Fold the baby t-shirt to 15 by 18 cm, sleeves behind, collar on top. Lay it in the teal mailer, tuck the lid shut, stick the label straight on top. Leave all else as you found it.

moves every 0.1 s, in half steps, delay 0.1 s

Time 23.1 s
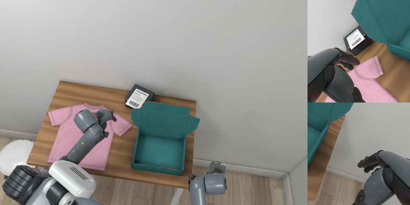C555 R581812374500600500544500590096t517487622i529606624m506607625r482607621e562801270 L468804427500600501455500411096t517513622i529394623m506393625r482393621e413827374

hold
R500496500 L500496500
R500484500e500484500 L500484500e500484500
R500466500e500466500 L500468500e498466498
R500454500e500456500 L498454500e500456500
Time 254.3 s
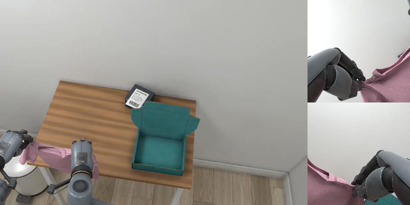C555 R452755373491583555496444583000t516539624i524550625m506551626r487547621e541741290 L405755379517583553475556421000t515453620i524444625m506447624r487452621e370804290

R507548504497500495500 L507548504496500501500
R507548504497500497500 L507546504
R507546504497500497500 L507546504498500502500
R508544502495500497500 L508544502496500501500
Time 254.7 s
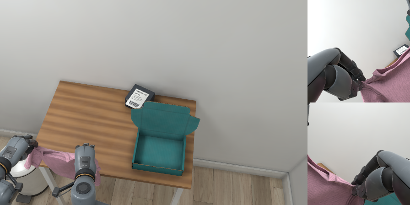C555 R454766374493585553495447584000t516539624i524550625m506551626r487547621e541746289 L407766380516585551474553419000t515453620i524444625m506447624r487452621e369806282

R508540502497500497500e501508496 L508540502496498501500
R505536503497498497500 L505536503
R505532503 L505532503498500502500
R504526501498500498500 L504526501
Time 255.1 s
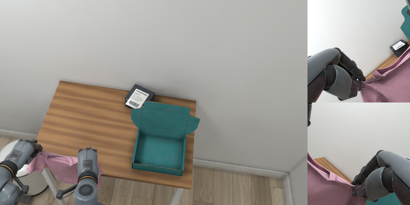C555 R456775375495586550493449586000t516539624i524550625m506551626r487547621e541748288 L408775381515586549475551418000t515453620i524444625m506447624r487452621e370807277

R502514500 L502516500498500500500
hold
R500500500
hold
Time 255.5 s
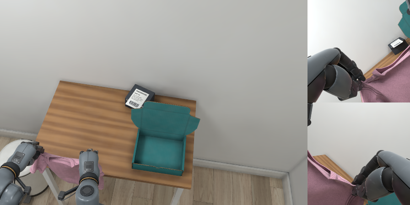C555 R456778375496586550493450586000t516539624i524550625m506551626r487547621e541749288 L409778381515587548475550417000t515453620i524444625m506447624r487452621e370807276

hold
hold
hold
hold
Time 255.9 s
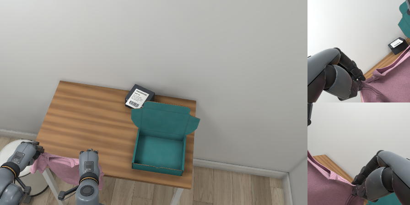C555 R456778375496586550493450586000t516539624i524550625m506551626r487547621e541749288 L409778381515587548475550417000t515453620i524444625m506447624r487452621e370807276

hold
hold
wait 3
R502512509 L502512509
R502526519498500500500 L502526519498500500500e487498501
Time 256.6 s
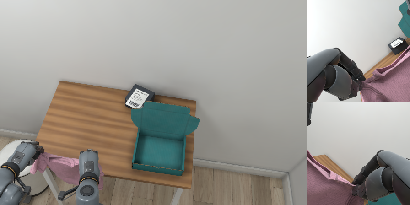C555 R456778375496586550493450586000t516539624i524550625m506551626r487547621e541749288 L409778381515587548475550417000t515453620i524444625m506447624r487452621e370807276

R503536525 L503534525e485496503
R502538529498500500500 L502538529
R505540534498500500500 L503542533498500502500
R504542536 L504542536
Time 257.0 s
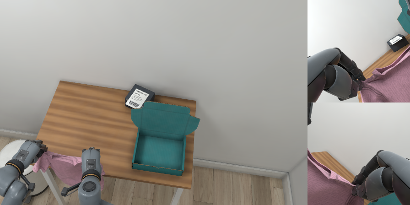C555 R457786381496587549493451587000t516539624i524550625m506551626r487547621e539752289 L409786387515587547474549417000t515453620i524444625m506447624r487452621e368807276

R506542540498500500500e483512511 L504542540
R505542542e481510514 L503544542498500500500
R505540544498500500500e479512514 L505540544
R506538546e477514513 L504536546498500502500
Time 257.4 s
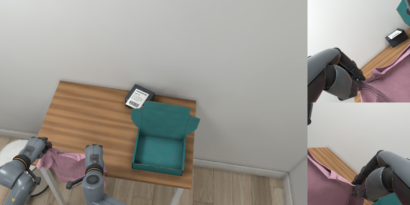C555 R458795390496588547492453588000t516539624i524550625m506551626r487547621e535755292 L411795396514588545474547416000t515453620i524444625m506447624r487452621e369806280

R506536548498500502500e474514515 L506536548
R505536550e472514514 L505534550
R507534553498498500500e470512516 L505532552500500500500
R507530551e468510517 L505530552498502500500
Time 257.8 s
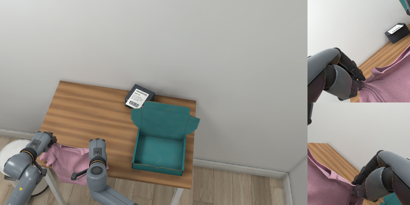C555 R460805403496589545492455589000t516539624i524550625m506551626r487547621e527759296 L412804409514589544473546415000t515453620i524444625m506447624r487452621e372804288

R507528551e466508517 L503528550
R505524550500498500500 L503524550500502500500
R506522548 L506522548
R506520546500498500500 L506520546500502502500
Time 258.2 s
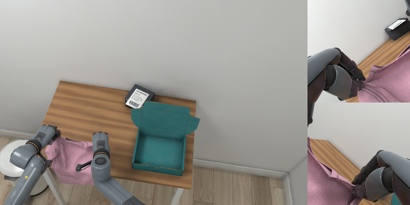C555 R461810413496589545491455589000t516539624i524550625m506551626r487547621e521760299 L413809419514589542472545415000t515453620i524444625m506447624r487452621e373802295

R505518542498498500500 L505516542
R506514538 L504512540
R505510534 L503510535500502500500
R504508529500498500500 L502508527
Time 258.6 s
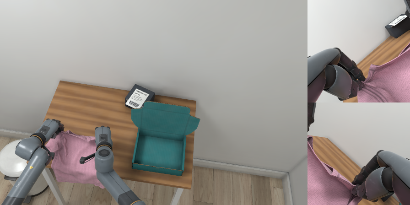C555 R462814422495590543490456589000t516539624i524550625m506551626r487547621e512761303 L414813428514590542471544415000t515453620i524444625m506447624r487452621e375798303

R502504517 L501504515
L501500504
hold
hold
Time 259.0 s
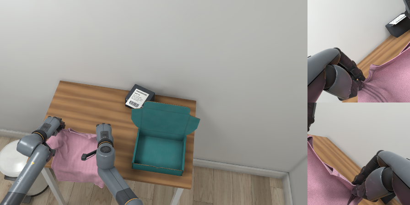C555 R462815425495590543489456589000t516539624i524550625m506551626r487547621e507762304 L415814431514590541470544415000t515453620i524444625m506447624r487452621e376796306

hold
hold
R498500498 L498500498 B501500500
R497500493 L497500493 B503500500
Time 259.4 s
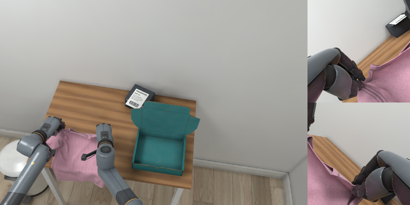C555 R462815425495590543489456589000t516539624i524550625m506551626r487547621e508762304 L415814431514590542470544415000t515453620i524444625m506447624r487452621e376796306

R498500491 L498500491 B504500500
R500500492 L498500491 B505500500
R498500489 L498500489 B505500500
R497500487 L497498487 B506500500
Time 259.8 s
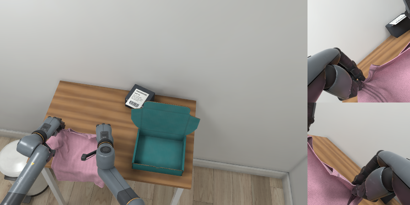C555 R462815425495590543489456589000t516539624i524550625m506551626r487547621e510762306 L415814431514590542470544415000t515453620i524444625m506447624r487452621e375797306

R495498485 L495500485 B507500500
R497498485 L495500485 B509500500
R497500485e515496495 L496500483 B509500500
R496502483e515496495 L496500481 B510500500
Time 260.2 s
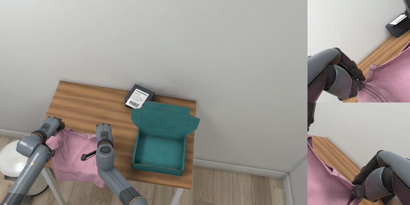C555 R462814425495590543489456589000t516539624i524550625m506551626r487547621e513762307 L414814431514590542470544415000t515453620i524444625m506447624r487452621e375798307

R494500478e518500494 L496500479 B511500500
R495500476e518502492 L494500478 B512500500
R493500476e516502491 L495500476 B512500500
R493500476e516502491 L493500476 B513500500
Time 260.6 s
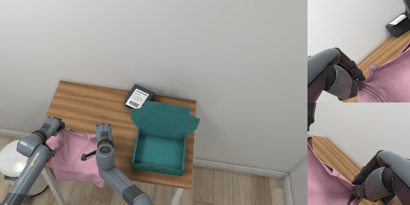C555 R462815425495590543489456589000t516539624i524550625m506551626r487547621e518762310 L415814431514590542470544415000t515453620i524444625m506447624r487452621e375801307

R493500474e516502493 L493500474 B514500500
R494500472e519502490 L492500472 B514500500
R494500472e517504489 L494500472 B514500500
R492500470e517504489 L494498470 B515500500
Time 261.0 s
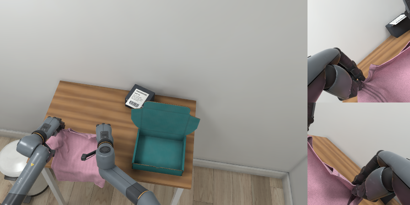C555 R462815425495590543489456589000t516539624i524550625m506551626r487547621e524763314 L415814431514590542470544415000t515453620i524444625m506447624r487452621e374803308

R492498470e517502489 L492500470 B516500500
R492500470e514502491 L492500470 B516500500
R492502470e515502489 L492500470 B516500500
R491500467500500500500e515504489 L491500467 B517500500
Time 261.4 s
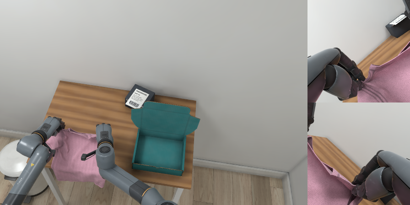C555 R462815425495590543489456589000t516539624i524550625m506551626r487547621e530764319 L415814431514590542470544415000t515453620i524444625m506447624r487452621e374805308

R491498467e515504489 L491500465 B517500501
R493500468e512504490 L493500468 B517500501
R493502468e512504490 L493500468 B517500500
R491500467e513504488 L491500467 B517500500
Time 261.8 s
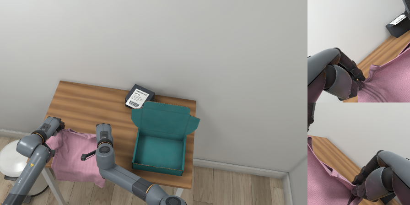C555 R462815425495590544489456589000t516539624i524550625m506551626r487547621e534765323 L414814431514590542470544415000t515453620i524444625m506447624r487452621e374806308

R491500467e510504490 L491500467 B516500500
R493500468e510502490 L493498468 B516500500
R493500468e510504490 L493500468 B517500500
R492500470e508504492 L492500470 B517500500
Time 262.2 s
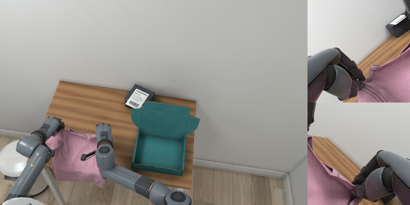C555 R462815425495590544489456589000t516539624i524550625m506551626r487547621e538766328 L414814430514590542470544415000t515453620i524444625m506447624r487452621e374807309

R492500470e508504492 L492500470 B516500500
R492500470e508504492 L492500470 B515500500
R492498470e506504493 L492500470 B515500500
R492498470e506504493 L494500470 B515500500
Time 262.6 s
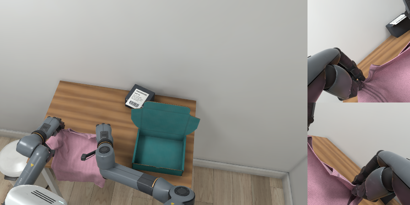C555 R462815425495590543489456589000t516539624i524550625m506551626r487547621e542767333 L414814431514590542470544415000t515453620i524444625m506447624r487452621e374807309

R494502472e506504493 L494500472 B514500500
R493502474 L493500474 B514500500
R493498476 L493500476 B513500500
R493500476 L495500476 B512500500
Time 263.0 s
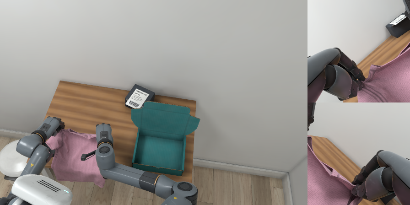C555 R462815425494590543489456589000t516539624i524550625m506551626r487547621e545768337 L414814431514590542470544415000t515453620i524444625m506447624r487452621e374807309

R495502476 L495498476 B512500500
R494500478 L494500478 B511500500
R494498482 L496500483 B510500500
R496500483 L494500482 B509500500
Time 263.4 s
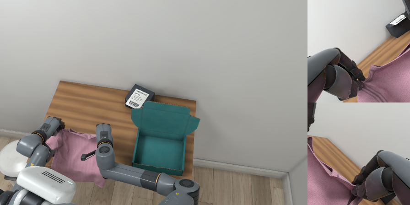C555 R462815425494590543489456589000t516539624i524550625m506551626r487547621e547769340 L415814431514590542470544415000t515453620i524444625m506447624r487452621e374806308

R496500483 L495498485 B508500500
R497500485 L497500485 B507500500
R499500487e502496500 L497500487 B507500500
R498500489 L496498489 B506500500
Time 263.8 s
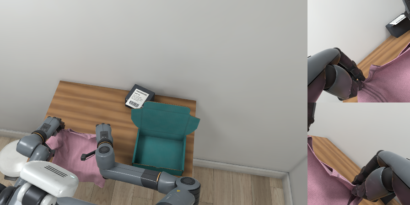C555 R462815425495590543489456589000t516539624i524550625m506551626r487547621e549769344 L414814431514590542470544415000t515453620i524444625m506447624r487452621e375805308

R497498493 L498500491 B504500500
R497500493 L497500493 B503500500
R499500494 B503500500
R499500496 L498500498
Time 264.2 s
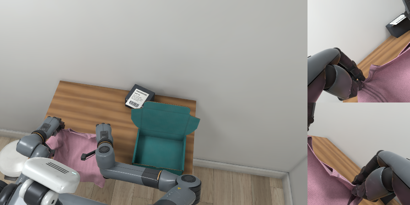C555 R462815425494590543489456589000t516539624i524550625m506551626r487547621e549770345 L414814431514590542470544415000t515453620i524444625m506447624r487452621e375804308

hold
L500500498
hold
hold
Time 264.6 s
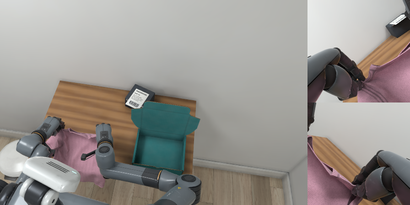C555 R462815425495590543489456589000t516539624i524550625m506551626r487547621e549770345 L414814431514590542470544415000t515453620i524444625m506447624r487452621e375804308

hold
R502504511498500500500 L502504511498500502500
R504508521494500499500 L504508521496500501500
R504510529492500498500 L504510529493500503500
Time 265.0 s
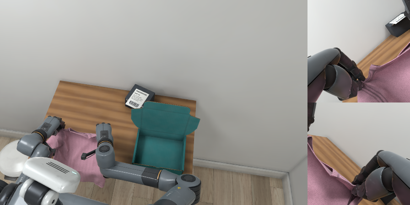C555 R462816427495591541489458590000t516539624i524550625m506551626r487547621e549769346 L415815433514591540470542415000t515453620i524444625m506447624r487452621e375805311

R503510531492500500500 L503510531491500502500
R503512533492500500500 L503512533491500502500
R504512536490500498500 L505512534491500504500
R506512536490500498500e485484523 L504512538489500504500
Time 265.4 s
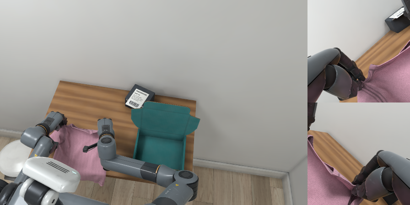C555 R463818434496594535489465593000t516539624i524550625m506551626r487547621e546768349 L416817440511593534469536412000t515453620i524444625m506447624r487452621e375806321

R504512538490500500500 L506514540489500504500
R504514540488500499500 L506514540489500504500
R506514540488500497500 L506514538489500504500
R506514538488500497500 L506514538489500504500
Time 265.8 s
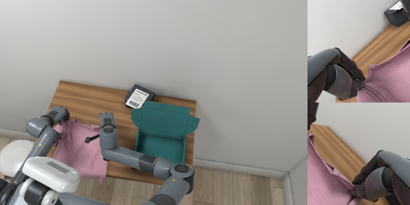C555 R464822443497596527488473596000t516539624i524550625m506551626r487547621e542765354 L417821449509596525468527409000t515453620i524444625m506447624r487452621e376806334

R506512538488500497500 L506514538489500504500
R504512538488500499500 L504512538489500504500
R504512538488500499500 L504512538489500504500
R504512536488500497500e473482523 L504512536489500504500
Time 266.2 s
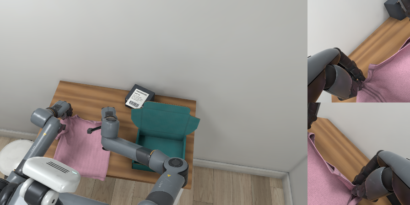C555 R466825451498598517488483598000t516539624i524550625m506551626r487547621e536763359 L418824457506598516468518407000t515453620i524444625m506447624r487452621e378804345

R503512531490500498500e471482522 L503510533491500504500
R504510529490500498500 L503510531491500504500
R504508529490500500500 L504510528491500504500
R504508528490500500500 L505510526491500504500
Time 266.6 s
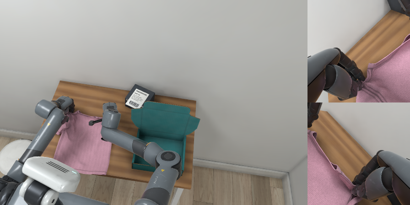C555 R467828458499600509488491599000t516539624i524550625m506551626r487547621e530759364 L419826464503600509467509406000t515453620i524444625m506447624r487452621e380801354

R505508526492500498500 L503508525491500502500
R504508521492500498500 L501506523491500502500
R502506519492500498500 L500506520493500503500
R501504516494502499500 L501504516495500503500
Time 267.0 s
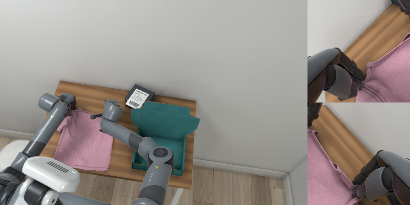C555 R467829462499600503488497599000t516539624i524550625m506551626r487547621e525758366 L419828468501600503467503406000t515452620i524444625m506447624r487452621e382798360

R501504513494502499500 L501502513496500501500
L501502506498500502500
hold
R502498500 L500500500
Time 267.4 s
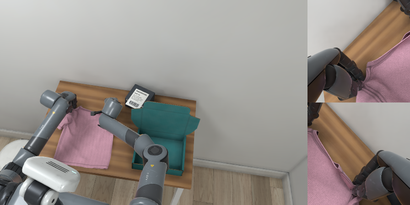C555 R468830464500600500488500599000t516539624i524550625m506551626r487547621e520757367 L419829470500600500467500406000t515452620i524444625m506447624r487452621e384796364

hold
R500500500
R500500502t505529487i499483492m500491495r500502500 L500500500498500500500t505485493i499516493m500506497r500499500
R502500502496500499500t503514494i500498499m500501498r499508501 L500500502t504499499i500506497m500497499r499493500
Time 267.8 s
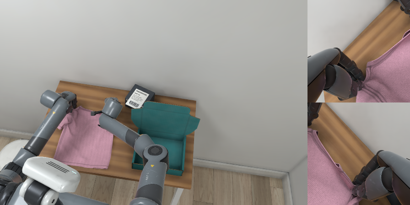C555 R468830464500600500489500599000t516539624i524550625m506551626r487548621e520757367 L419829471500600500467499406000t515452620i524444625m506447624r487452621e384796364

R503500505t501494499i501511501m500509498r498520502 L499500506496500501500t501516503i501492499m500490500r498482500
R505500507496500499500t501484500i501514500m500514500r498520500 L498500510t500523504i501487500m500485501r498481500
R504500509t501482500i502518499m500513500r499515500 L499498512498500502500t501525504i501486500m500489501r499486500
R502498511t500487500i501513499m500511500r499506499 L499498512t501514501i501492500m500492500r499493500
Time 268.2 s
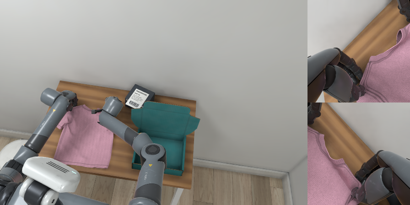C555 R469830466500600497489503599014t517531624i525561625m506562624r486566622e518757368 L419829472499600497467497406017t515468623i525435625m506436625r486435621e384795366

R504498511t500496500i501506500 L497498512t502505500
R505496513502500500500i500501500m500503500 L497496516t501500500m500498500
R503494515 L496494520
R504494517504500501500 L495492521t500499500
